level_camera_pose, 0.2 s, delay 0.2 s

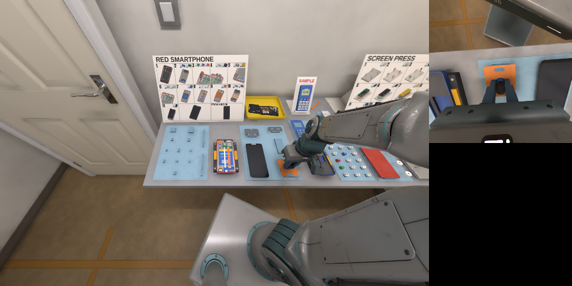R 304 529 259, 0 100 0, -100 0 -2, 19. Base. Head 26 55. Camera 553, 0 82 57, 100 0 0
R576632315500600500400500498019 B500500500 E500500

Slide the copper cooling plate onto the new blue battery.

R571625316500600500400500498000
